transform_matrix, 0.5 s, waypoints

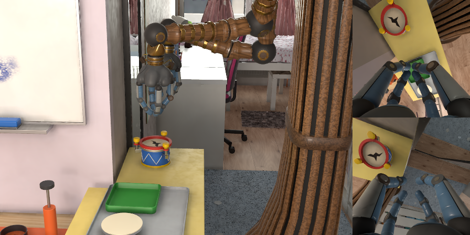R 503 -278 256, 6 2 -100, -40 -92 -4, 41, tips 0 -30 179, 30 0 179, 0 30 179, -30 0 179. L 484 110 294, 4 -9 -100, -93 -37 0, 12, tips 0 16 179, 15 0 179, 0 -16 179, -15 0 179. Camera 209 1738 829, 11 -94 -32, -99 -12 0
right matrix: 0.916 -0.396 0.059 0.503 -0.398 -0.917 0.019 -0.278 0.047 -0.041 -0.998 0.256; gripper: 0.041; thumb: 0.000 -0.030 0.179; index: 0.030 0.000 0.179; middle: 0.000 0.030 0.179; ring: -0.030 0.000 0.179
left matrix: 0.370 -0.928 0.039 0.484 -0.924 -0.372 -0.090 0.110 0.098 -0.003 -0.995 0.294; gripper: 0.012; thumb: 0.000 0.016 0.179; index: 0.015 0.000 0.179; middle: 0.000 -0.016 0.179; ring: -0.015 0.000 0.179

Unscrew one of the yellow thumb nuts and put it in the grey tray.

right matrix: 0.762 -0.647 0.029 0.495 -0.648 -0.762 0.006 -0.202 0.018 -0.023 -1.000 0.217; thumb: 0.000 -0.031 0.179
left matrix: -0.132 -0.967 0.216 0.492 -0.942 0.055 -0.331 0.063 0.308 -0.248 -0.919 0.266; thumb: 0.000 0.015 0.179; index: 0.016 0.000 0.178; ring: -0.016 0.000 0.178
